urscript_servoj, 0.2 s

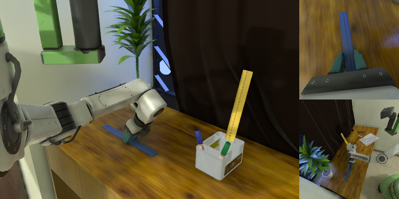R joints -102 61 72 62 -21 -91 90, 452 639 18, -41 41 -81, 70 71 0, 33. Torso joints 405. Camera 556 -260 579, -2 91 -41, 100 2 -2
servoj([-1.7810, 1.0619, 1.2530, 1.0801, -0.3590, -1.5827, 1.5715])
rq_move(166)
set_torso([0.405])

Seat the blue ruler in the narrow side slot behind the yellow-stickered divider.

servoj([-1.7898, 1.0831, 1.2345, 1.1132, -0.3877, -1.6229, 1.5863])
rq_move(182)
